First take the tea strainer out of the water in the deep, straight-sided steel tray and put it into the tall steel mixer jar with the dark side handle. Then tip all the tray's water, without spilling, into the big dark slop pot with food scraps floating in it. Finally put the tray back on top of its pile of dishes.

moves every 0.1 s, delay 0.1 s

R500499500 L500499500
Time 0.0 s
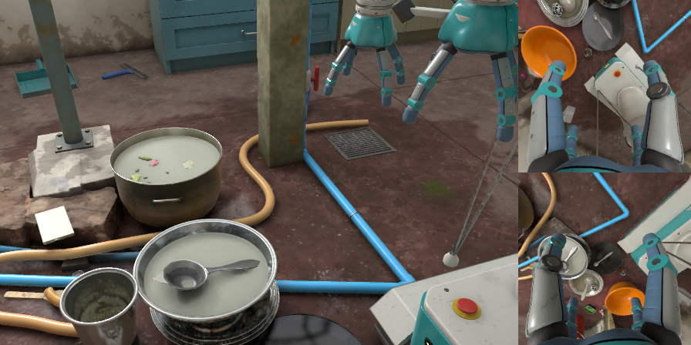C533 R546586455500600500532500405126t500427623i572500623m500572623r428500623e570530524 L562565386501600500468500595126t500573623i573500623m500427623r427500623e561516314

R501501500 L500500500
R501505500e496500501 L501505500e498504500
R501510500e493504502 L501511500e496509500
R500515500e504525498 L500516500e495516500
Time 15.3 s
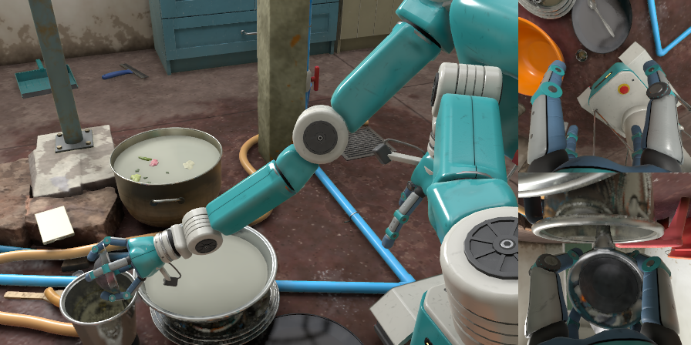C533 R420666420407533482490433426078t500449623i542500623m500541623r458500623e525602438 L562614386501600501468500595126t500573623i573500623m500427623r427500623e546569316

Ri512500500m500513500r488500500
Rt500499500
Rt500503500m500502500
hold
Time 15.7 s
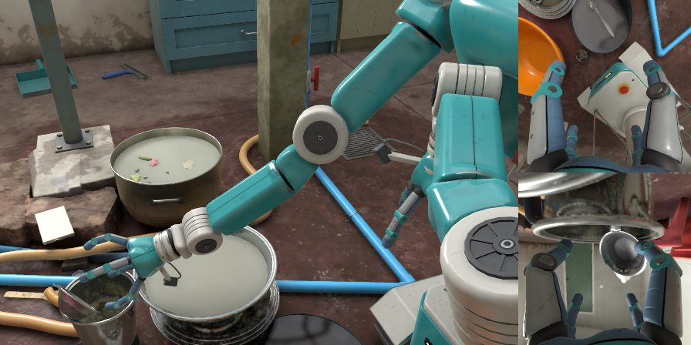C533 R420666420407533482490433426108t500438623i560500623m500559623r441500623e525602438 L562614386501600501468500595126t500573623i573500623m500427623r427500623e546569316

hold
hold
hold
R504496503
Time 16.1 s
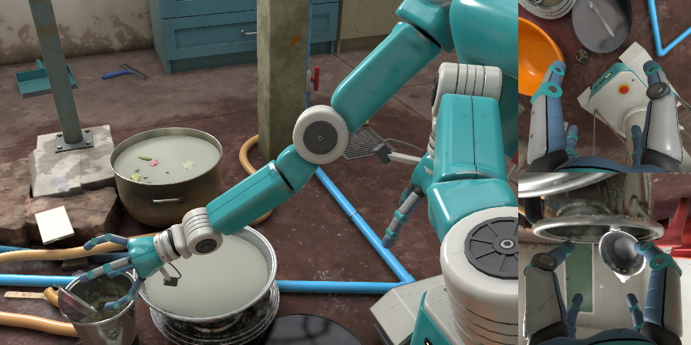C533 R420666420407533482490433426106t500440623i560500623m500559623r441500623e525602438 L562614386501600501468500595126t500573623i573500623m500427623r427500623e546569316

R507491504
R510487504501500500500
R512481504
R515480504
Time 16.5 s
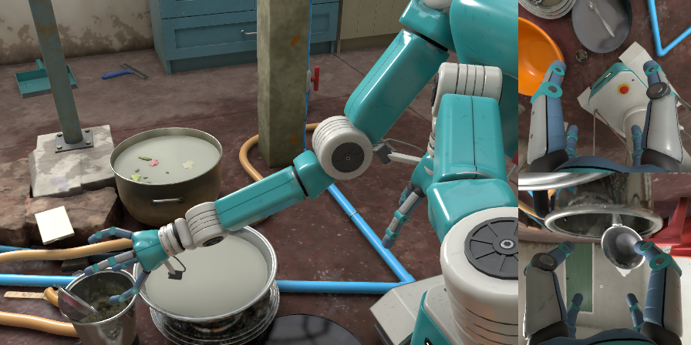C533 R423662422407534483490434425106t500440623i560500623m500559623r441500623e535610441 L562614386501600501468500595126t500573623i573500623m500427623r427500623e546569316

R517480503501500501500t500504500i497500500m500497500r503500500
R523479506507498502500t500512500i489500500m500488500r511500500
R530479508514495503500i489500500r511500500
R532486508520492504500t500501500i497500500m500496500r504500500
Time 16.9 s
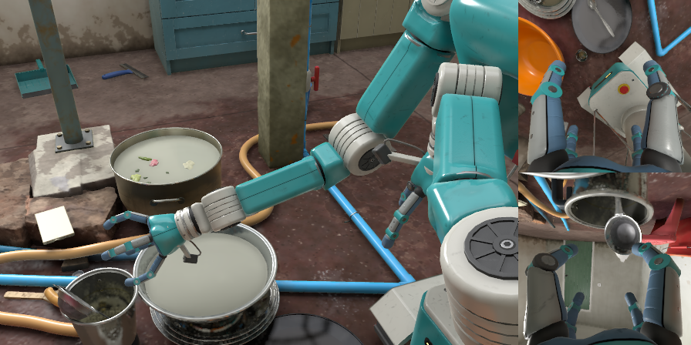C533 R433654423407534483493440421092t500448623i554500623m500553623r447500623e547617455 L562614386501600501468500595126t500573623i573500623m500427623r427500623e546569316

R529494509526491506500t500495500i499500500m500498500r502500500
R526499510528490506500t500498500i497500500m500498500r502500500
R525500510528490505500t500502500
R526499510528490505500t500506500r502500500
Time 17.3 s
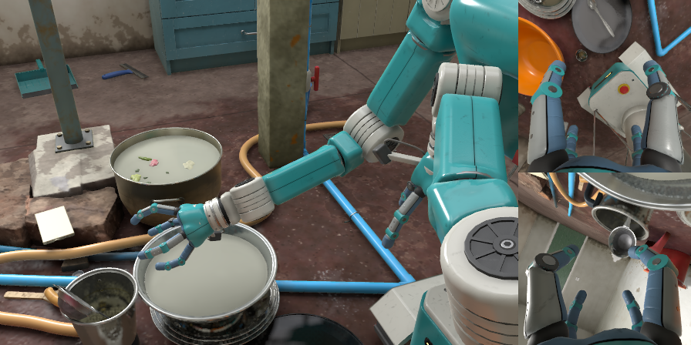C533 R446653427407534484508475404089t500447623i550500623m500549623r451500623e556619470 L562614386501600501468500595126t500573623i573500623m500427623r427500623e546569316

R527499510528490506500i495500500m500494500r506500500
R528500511528490506500t500502500i499500500m500499500r501500500
R529500511528491505500t500502500i495500500m500495500r505500500
R531499511528491504500t500501500i501500500m500502500r498500500
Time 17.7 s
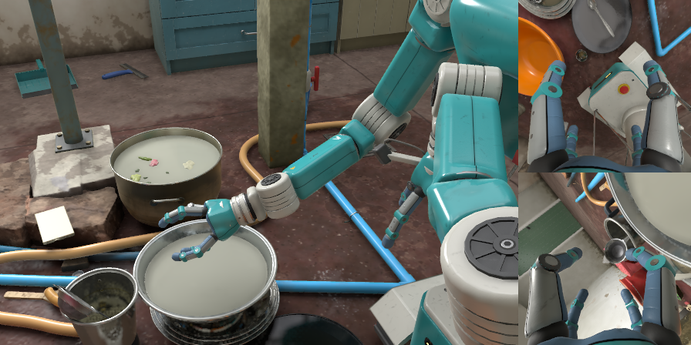C533 R458653432407534485522519404081t500452623i546500623m500546623r454500623e563617482 L562614386501600501468500595126t500573623i573500623m500427623r427500623e546569316

R532499511528490504500
R532499512529490505500
R533499512529490505500i502500500
R533499512528491504500
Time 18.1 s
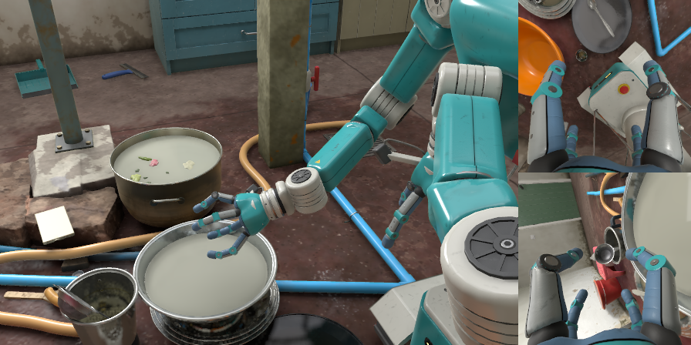C533 R473654437407534487532559426081t500452623i547500623m500547623r453500623e569612493 L562614386501600501468500595126t500573623i573500623m500427623r427500623e546569316

R532500512528491504500
R532501512528490504500
R532503511528490504500
R531504511528490503500
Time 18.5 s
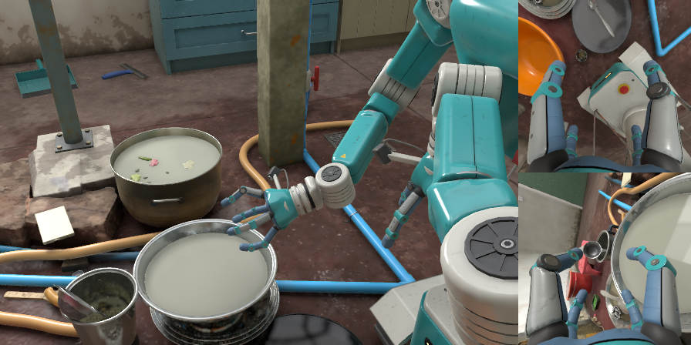C533 R487654442407535488536586464081t500452623i548500623m500547623r452500623e574607502 L562614386501600501468500595126t500573623i573500623m500427623r427500623e546569316

R531505511528490503500e505488514
R531505511528490504500
R531505511528490504500
R530507510528490503500
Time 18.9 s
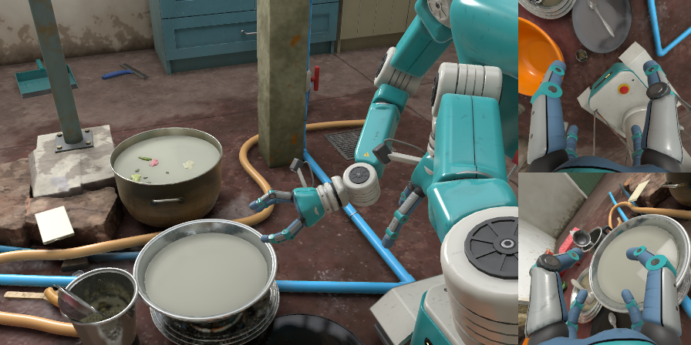C533 R501657447407535489534594509081t500452623i548500623m500547623r452500623e577602508 L562614386501600501468500595126t500573623i573500623m500427623r427500623e546569316

R530511509528491503500
R529519508528491503500
R527525505526491503500
R522526503522492502500
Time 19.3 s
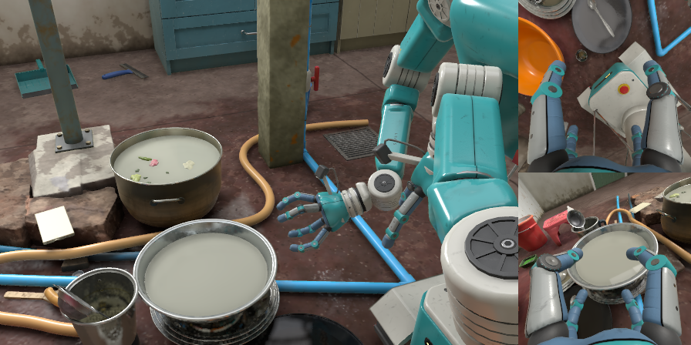C533 R514665450407535491526581552081t500452623i548500623m500547623r452500623e581600510 L562614386501600501468500595126t500573623i573500623m500427623r427500623e546569316

R517523502517494501500
R512516500511496501500
R507509500507498501500
R503504500503499500500
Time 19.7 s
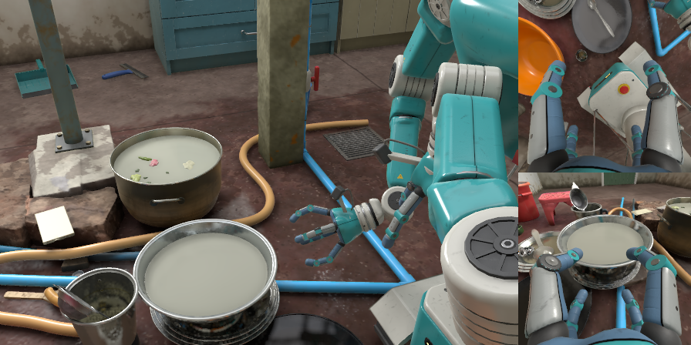C533 R521674451407535492519567571081t500452623i548500623m500547623r452500623e584604506 L562614386501600501468500595126t500573623i573500623m500427623r427500623e546569316

R501500501
hold
hold
R497503500
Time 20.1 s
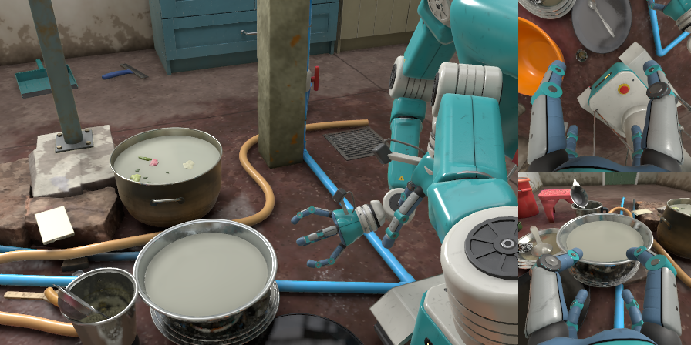C533 R521675451407535492519566573081t500452623i548500623m500547623r452500623e584605505 L562614386501600501468500595126t500573623i573500623m500427623r427500623e546569316

R494508499
R489514499
R484519499
R480521498
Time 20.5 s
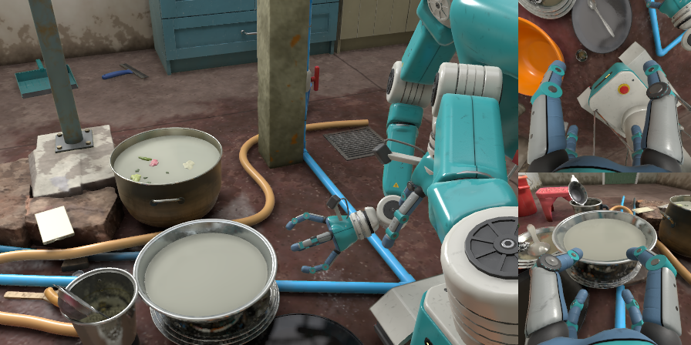C533 R517680451407535492519566572081t500452623i548500623m500547623r452500623e582607503 L562614386501600501468500595126t500573623i573500623m500427623r427500623e546569316

R478520498
R477516497
R476511498t500504500i496500500m500496500r504500500
R479507498t500512500i488500500m500488500r512500500
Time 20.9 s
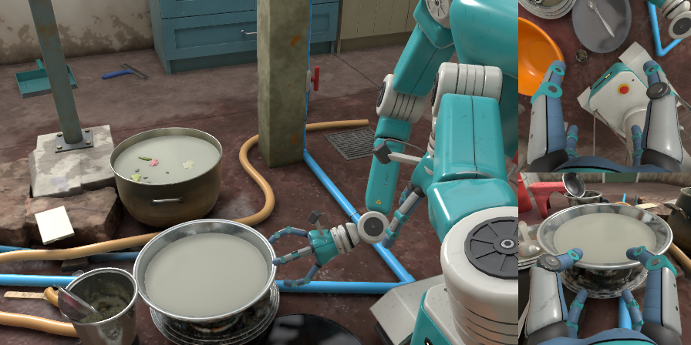C533 R507688450407535492519567572081t500453623i548500623m500547623r453500623e576612496 L562614386501600501468500595126t500573623i573500623m500427623r427500623e546569316

R482505499t500512500m500488500
R484505499t500511500i488500500m500488500r512500500
R485504499t500504499i494500499m500495499r506500499
R488503498t500503500i497500500m500497500r503500500
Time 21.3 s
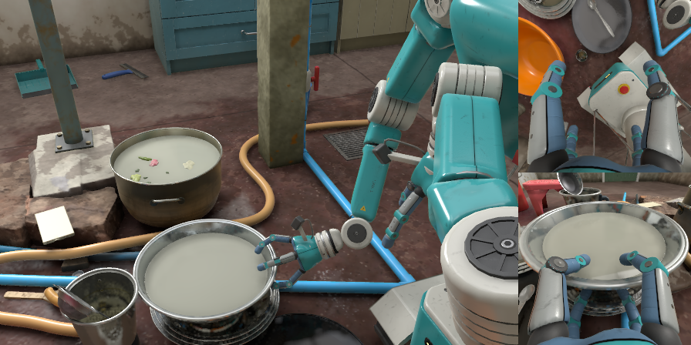C533 R499691449407535492519567572056t500466623i535500624m500535623r465500623e571614491 L562614386501600501468500595126t500573623i573500623m500427623r427500623e546569316

R491502499t500503499i495500499m500495499r504500499
R495501500t500508498i489500497m500489497r510500497
R498499500t500502500i497500500m500497500r503500500
Rt500498501i502500501m500502501r499500501
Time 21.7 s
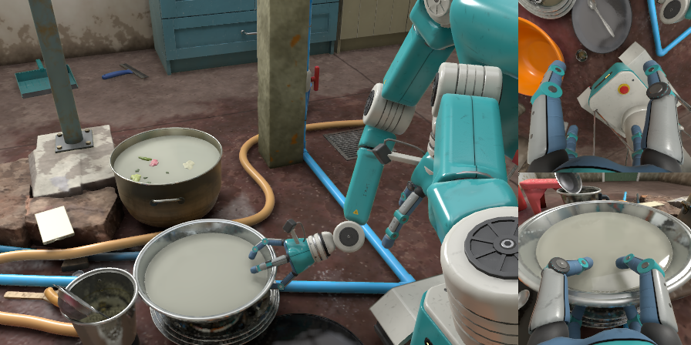C533 R496693449407535492519567572043t500471622i528500622m500527622r472500622e568615489 L562614386501600501468500595126t500573623i573500623m500427623r427500623e546569316

Rr496500502
Rt500498501
hold
Rm500501500
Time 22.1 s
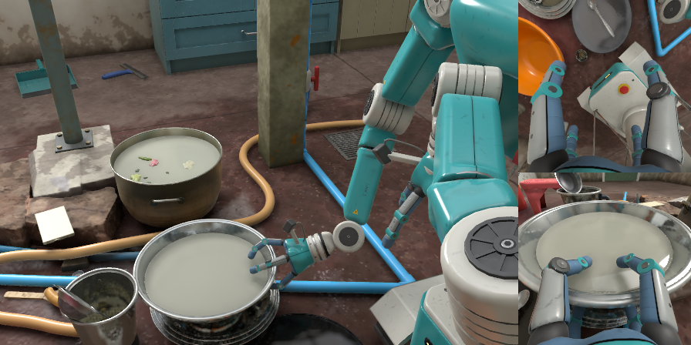C533 R496693449407535492519567572049t500468623i531500623m500531623r469500623e568615489 L562614386501600501468500595126t500573623i573500623m500427623r427500623e546569316

R500500500
R499502499
R499502498
R499501498
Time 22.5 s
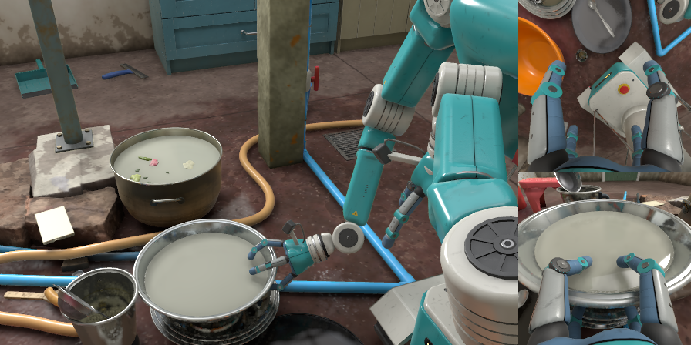C533 R495694449407535492519566572050t500468623i531500623m500532623r469500623e568615488 L562614386501600501468500595126t500573623i573500623m500427623r427500623e546569316

R499500499
hold
hold
Rt500505500i496500500m500496500r505500500
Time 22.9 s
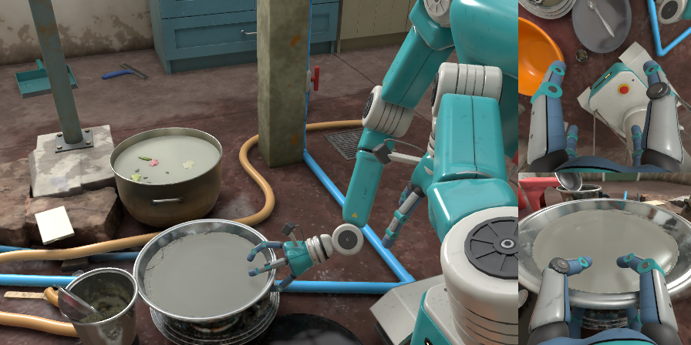C533 R495694448407535492519566572050t500468623i531500623m500532623r469500623e568615487 L562614386501600501468500595126t500573623i573500623m500427623r427500623e546569316

Rt500513500i488500500m500488500r513500500
Rt500513500i488500500
Rt500513500i487500500m500488500r513500500
Rt500512500i487500500m500488500r512500500
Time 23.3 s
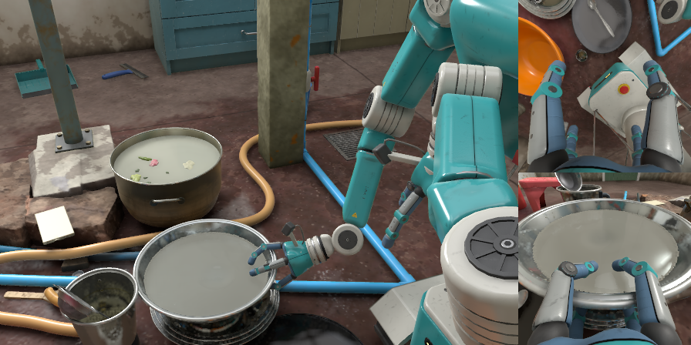C533 R495694448407535492519566572029t500480624i522500624m500522623r479500624e568615487 L562614386501600501468500595126t500573623i573500623m500427623r427500623e546569316

Rt500499500i494500500m500489500r506500500
Ri493500499m500494499r506500499
Rt500505498i496500498m500497498r504500498
Ri495500497m500498498r505500497
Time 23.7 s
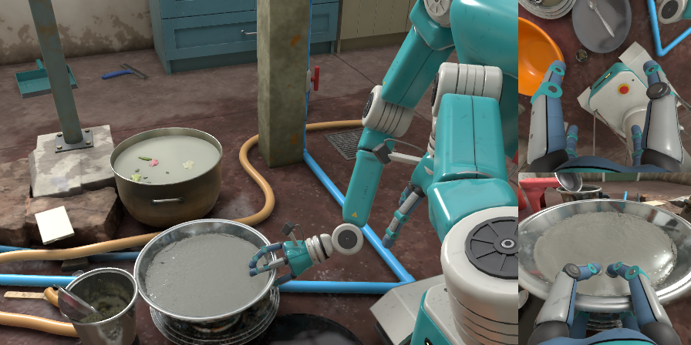C533 R495694448407535492519567572016t500482624i514500624m500512623r488500624e568615487 L562614386501600501468500595126t500573623i573500623m500427623r427500623e546569316

Rm500499499r503500498
Ri495500498
hold
hold
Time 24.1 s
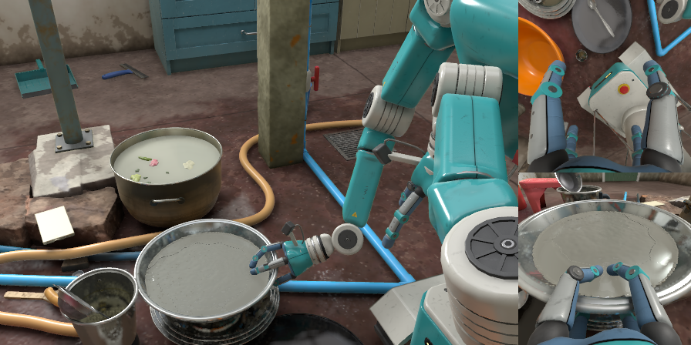C533 R495694448407535492519567572010t500488623i513500623m500511622r490500622e568615487 L562614386501600501468500595126t500573623i573500623m500427623r427500623e546569316

Rt500504499i495500498m500498499r503500499
Rt500507496i490500495m500493496r508500496
Rt500511494i484500491m500488493r513500492
Rt500512493i483500490m500487492r514500491
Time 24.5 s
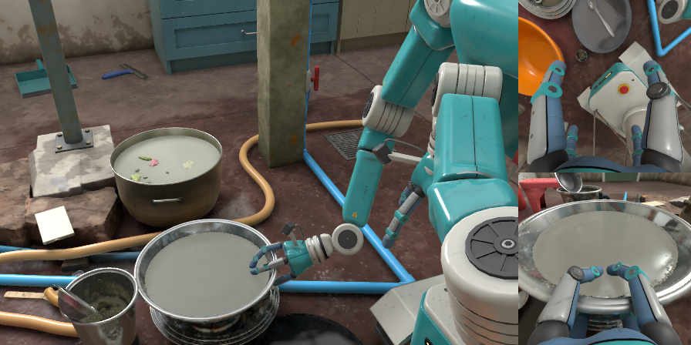C533 R495694448407535492519567572008t500489623i513500623m500510621r490500622e568615487 L562614386501600501468500595126t500573623i573500623m500427623r427500623e546569316

Rt500511494r514500492
Ri483500491
Rm500488493
hold
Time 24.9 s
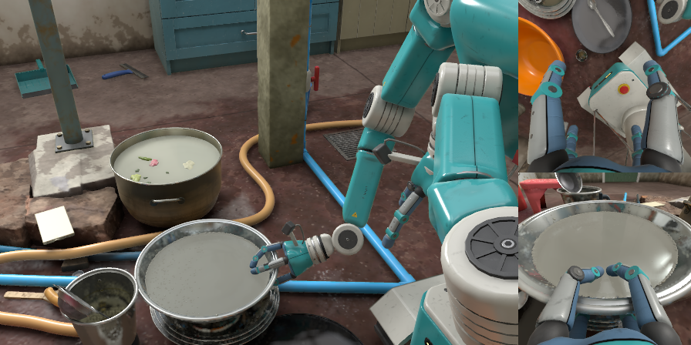C533 R495694448406534492518567572007t500489622i512500623m500510621r491500622e568615487 L562614386501600501468500595126t500573623i573500623m500427623r427500623e546569316

hold
hold
hold
hold
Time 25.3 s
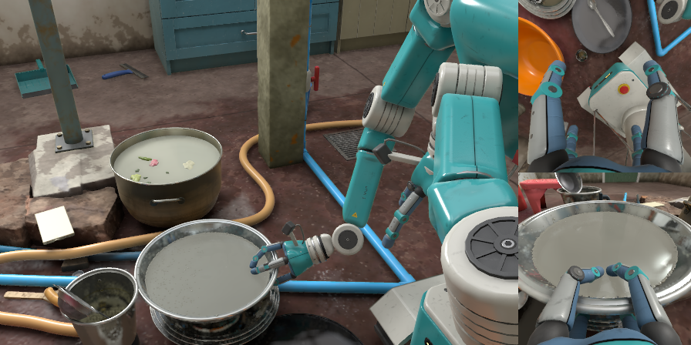C533 R495694448406534492518567572007t500490622i512500623m500510621r491500622e568615487 L562614386501600501468500595126t500573623i573500623m500427623r427500623e546569316

hold
hold
hold
hold
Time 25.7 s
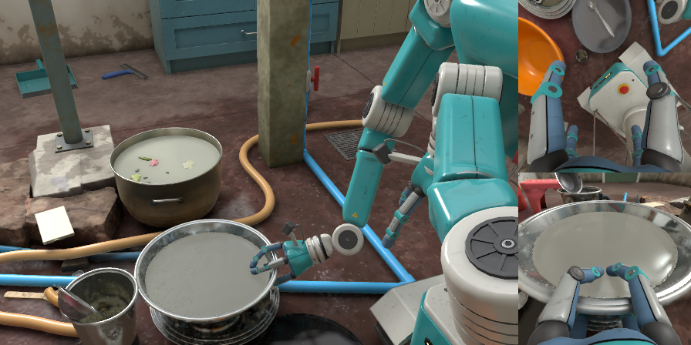C533 R495694448406534492518567572007t500490622i512500623m500510621r491500622e568615487 L562614386501600501468500595126t500573623i573500623m500427623r427500623e546569316

hold
hold
hold
hold
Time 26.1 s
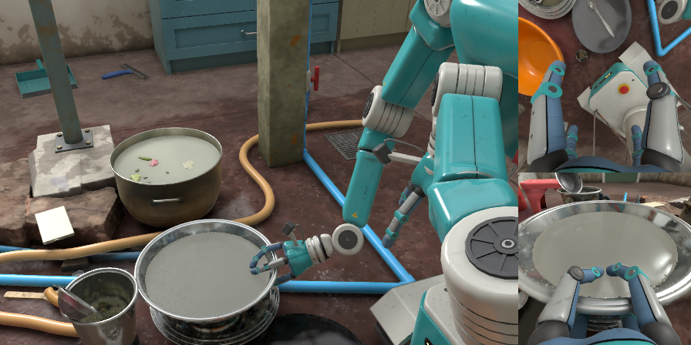C533 R495694448406534492518567572007t500490622i512500623m500510621r491500622e568615487 L562614386501600501468500595126t500573623i573500623m500427623r427500623e546569316

hold
hold
hold
hold
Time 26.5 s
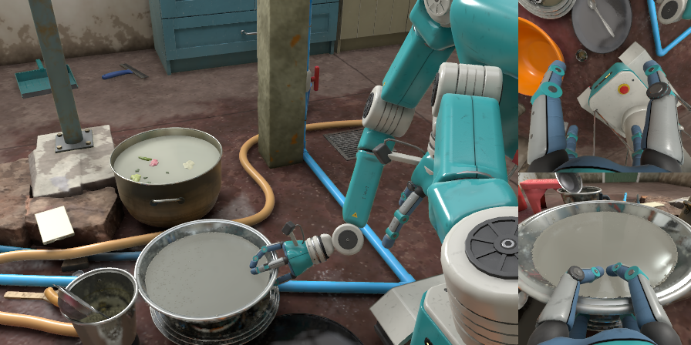C533 R495694448406534492518567572007t500490622i512500623m500510621r491500622e568615487 L562614386501600501468500595126t500573623i573500623m500427623r427500623e546569316

hold
hold
hold
hold
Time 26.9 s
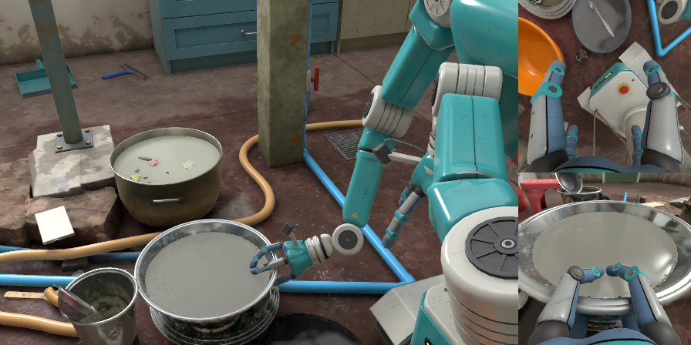C533 R495694448406534492518567572007t500490622i512500623m500510621r491500622e568615487 L562614386501600501468500595126t500573623i573500623m500427623r427500623e546569316

hold
Rt500517489i474500482m500479485r523500484
R501499501t500525482i465500470m500469474r532500472
R502497501500500500500t500525481i464500469m500469473r533500471
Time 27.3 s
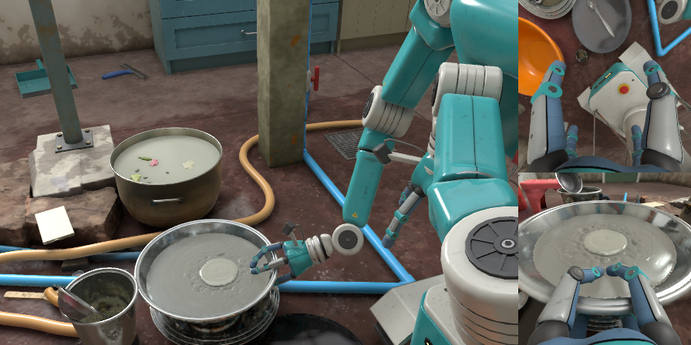C533 R495693448406534492518567572006t500490622i512500623m500509621r491500622e568615487 L562614386501600501468500595126t500573623i573500623m500427623r427500623e546569316

R504492502500500502500t500525481
R505487502500500502500t500520486i470500477m500474480r527500478
R505482502500499502500t500517489i474500481m500477484r525500482
R504477503499500502500t500518488i472500478m500474480r528500478e502490518
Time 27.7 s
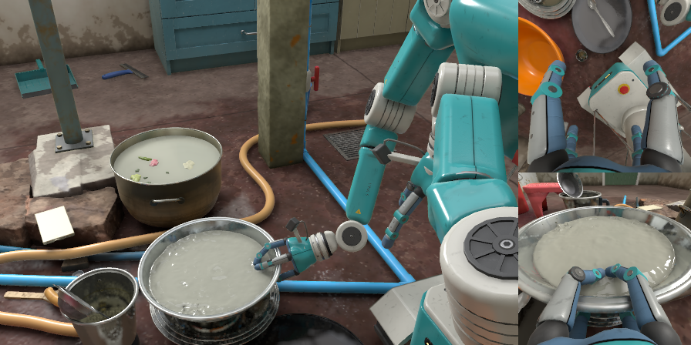C533 R497690449406533492517567572004t500492621i510500622m500510621r491500622e569614490 L562614386501600501468500595126t500573623i573500623m500427623r427500623e546569316

R506471503498500502500t500520485i469500474m500471476r531500474
R508467504498500502500t500522483i467500470m500468472r534500470
R506464506498501502500
R504464509497501502500
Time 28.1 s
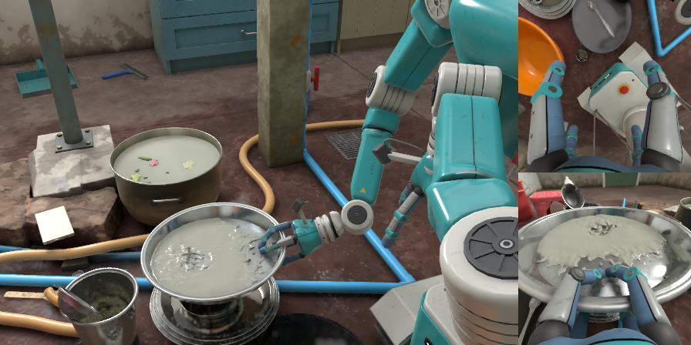C533 R500679451406534491518568571004t500493621i510500622m500510621r491500622e571609499 L562614386501600501468500595126t500573623i573500623m500427623r427500623e546569316

R497468515497502503500
R490474522498504503500
R482482526498506503500
R478489528498506503500
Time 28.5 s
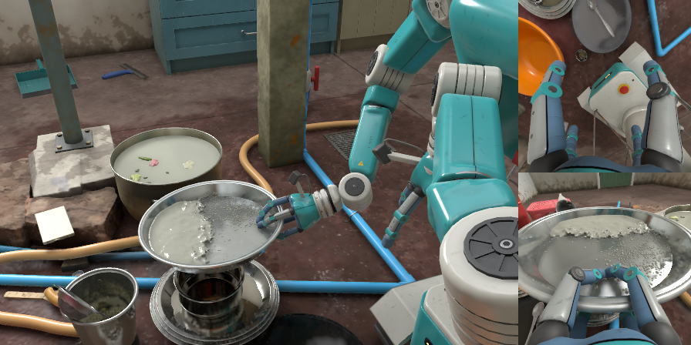C533 R498667459406535494521570568003t500493621i509500622m500510621r491500622e572600509 L562614386501600501468500595126t500573623i573500623m500427623r427500623e546569316

R477494528498506503500
R477494529499506504500
R476494529499506504500
R476494529499506503500
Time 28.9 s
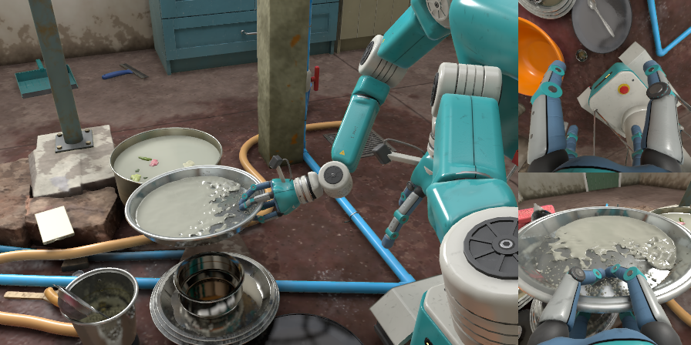C533 R487665472406534501527572564004t500493621i509500622m500510621r491500622e569596512 L562614386501600501468500595126t500573623i573500623m500427623r427500623e546569316

R477495529499506503500
R477494529499506503500
R477494528499506503500
R477494528499506503500
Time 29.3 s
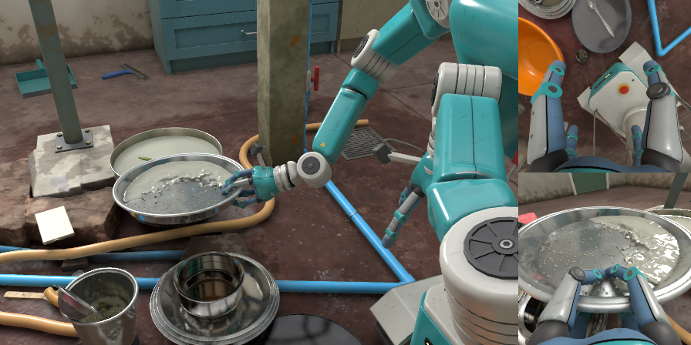C533 R477664484406534509532574559004t500493621i509500621m500510621r491500622e565594513 L562614386501600501468500595126t500573623i573500623m500427623r427500623e546569316

R477494529500506502500
R477493529500506502500
R478494528500506502500
R478494528500506502500
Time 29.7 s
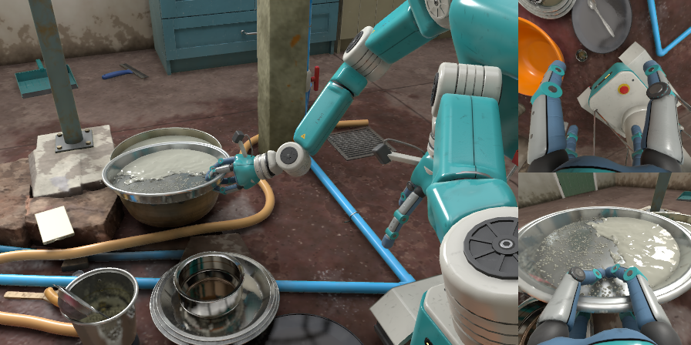C533 R466663497407534517537575555004t500493621i509500621m500510621r491500622e560592513 L562614386501600501468500595126t500573623i573500623m500427623r427500623e546569316

R479493526500505503500
R482494522500505503500
R486495517500504502500
R489495513501503502500
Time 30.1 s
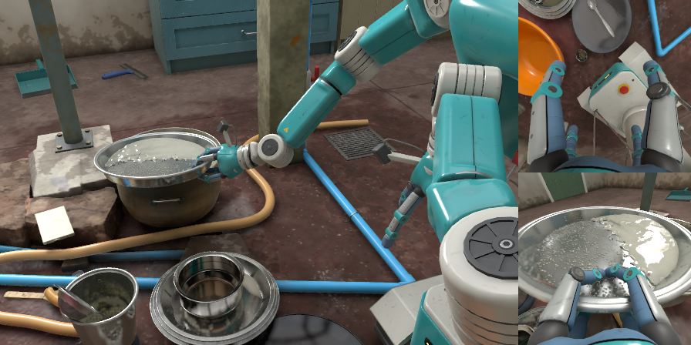C533 R457662508409534523541576550004t500493621i509500621m500510621r491500622e556592511 L562614386501600501468500595126t500573623i573500623m500427623r427500623e546569316

R493495510
R496496505501501502500
R499496502501501503500
hold
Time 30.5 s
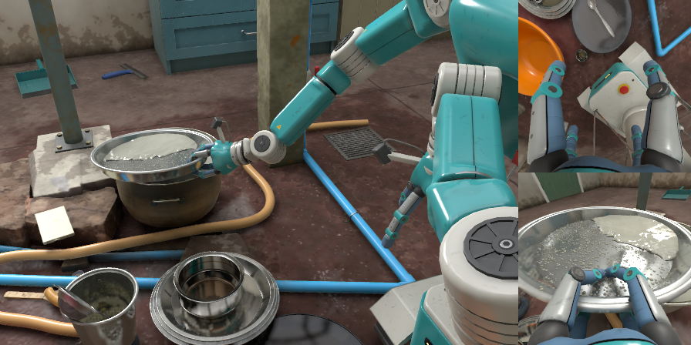C533 R454662512410535525543576548004t500493621i509500621m500510621r491500622e553592510 L562614386501600501468500595126t500573623i573500623m500427623r427500623e546569316

R501497500502500503500
hold
R501496500502500503500
hold
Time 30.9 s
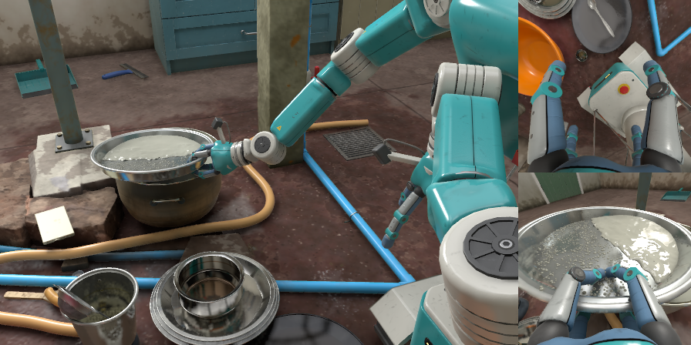C533 R454662512409534525542576549004t500493621i509500621m500510621r491500622e553593510 L562614386501600501468500595126t500573623i573500623m500427623r427500623e546569316

hold
hold
hold
hold
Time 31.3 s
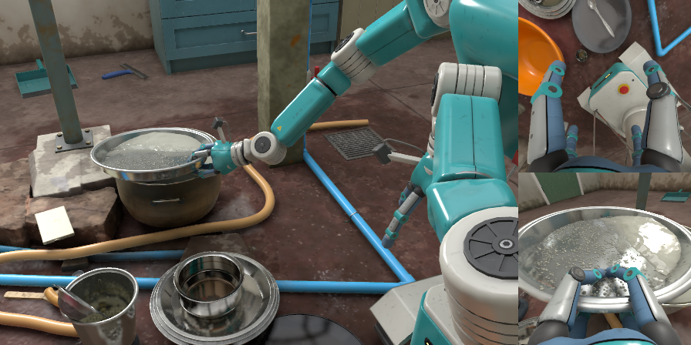C533 R454662512409533525542577549004t500493621i509500621m500510621r491500622e553593510 L562614386501600501468500595126t500573623i573500623m500427623r427500623e546569316

R500496499
hold
hold
hold
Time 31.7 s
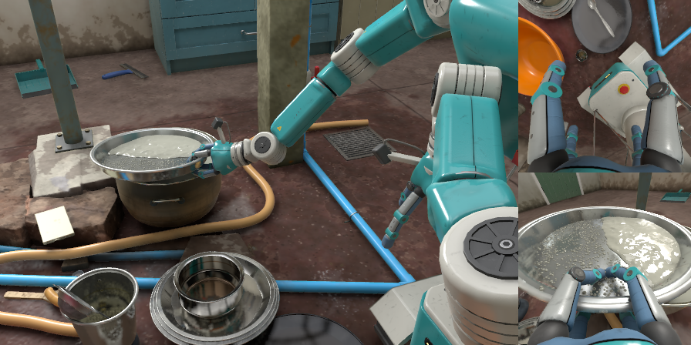C533 R454662512409533525542576549004t500493621i509500621m500510621r491500622e553593510 L562614386501600501468500595126t500573623i573500623m500427623r427500623e546569316

R501496500
hold
hold
hold
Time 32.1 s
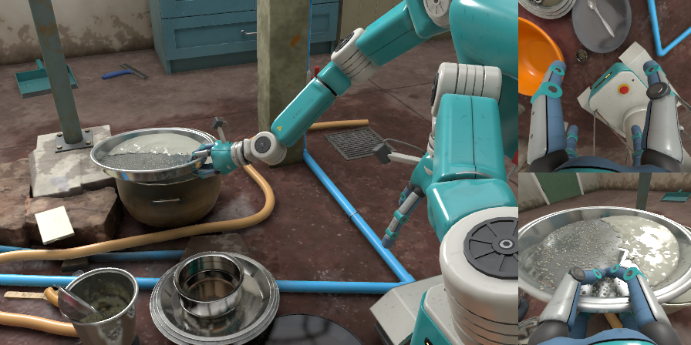C533 R455662512409533525542577549004t500493621i509500621m500510621r491500622e553593510 L562614386501600501468500595126t500573623i573500623m500427623r427500623e546569316

hold
hold
hold
hold
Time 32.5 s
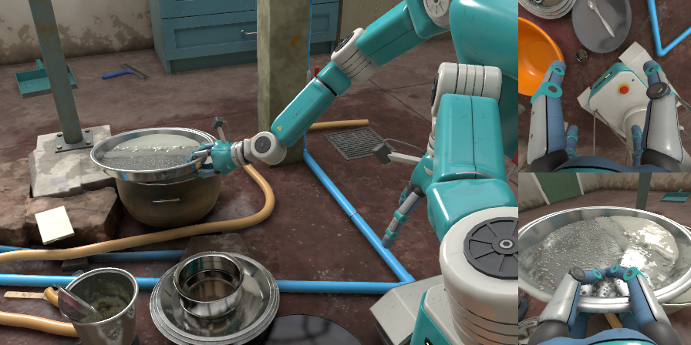C533 R455662512409533525542576549004t500493621i509500621m500510621r491500622e554593510 L562614386501600501468500595126t500573623i573500623m500427623r427500623e546569316

hold
hold
hold
hold
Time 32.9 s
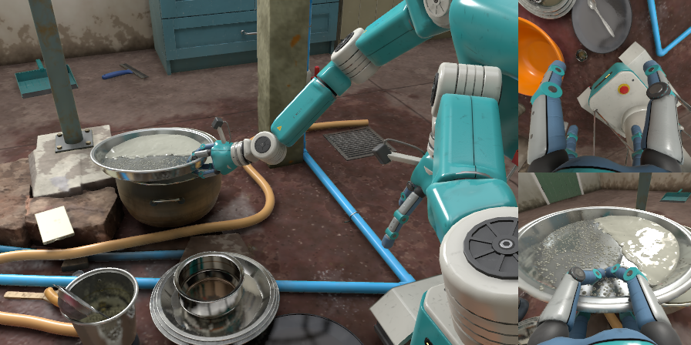C533 R455662512409533525542576549004t500493621i509500621m500510621r491500622e553593510 L562614386501600501468500595126t500573623i573500623m500427623r427500623e546569316

hold
hold
hold
hold
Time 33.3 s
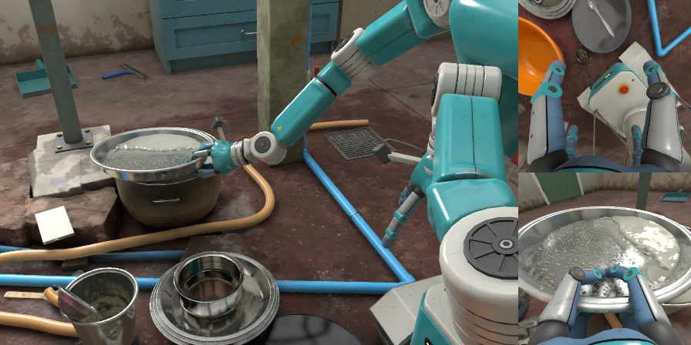C533 R455662512409533525542576549004t500493621i509500621m500510621r491500622e553593510 L562614386501600501468500595126t500573623i573500623m500427623r427500623e546569316

hold
hold
hold
hold
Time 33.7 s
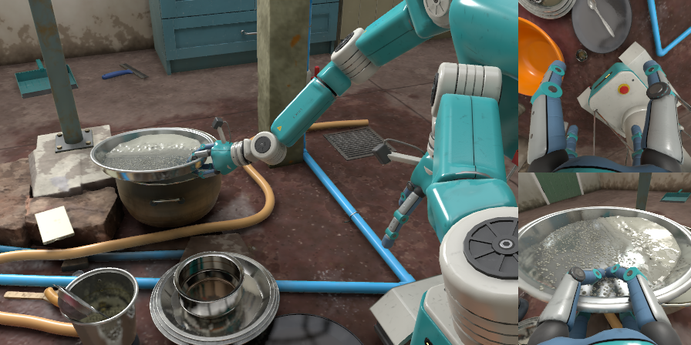C533 R455662512409533525542576549004t500493621i509500621m500510621r491500622e553593510 L562614386501600501468500595126t500573623i573500623m500427623r427500623e546569316

hold
hold
hold
hold
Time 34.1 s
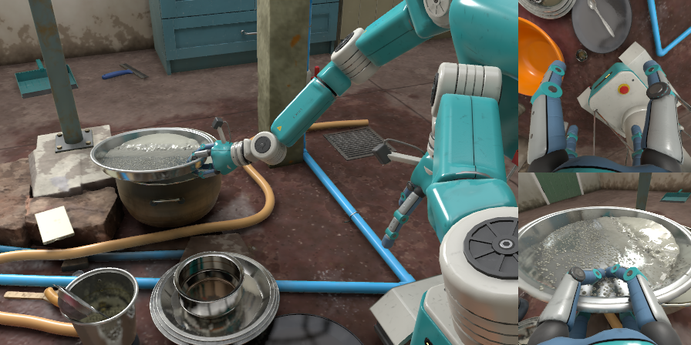C533 R455662512409533525542576549004t500493621i509500621m500510621r491500622e553593510 L562614386501600501468500595126t500573623i573500623m500427623r427500623e546569316

hold
hold
hold
hold
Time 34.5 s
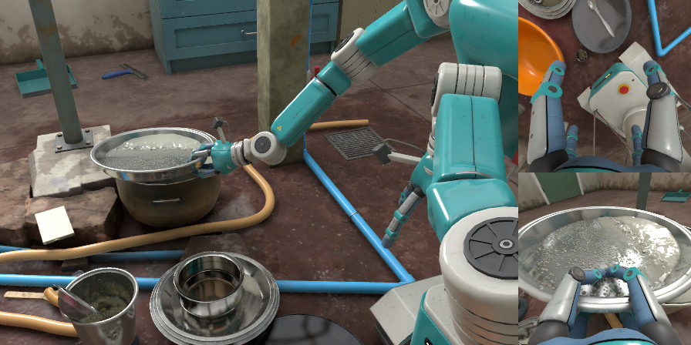C533 R455662512409533525542576549004t500493621i509500621m500510621r491500622e553593510 L562614386501600501468500595126t500573623i573500623m500427623r427500623e546569316

hold
hold
hold
hold
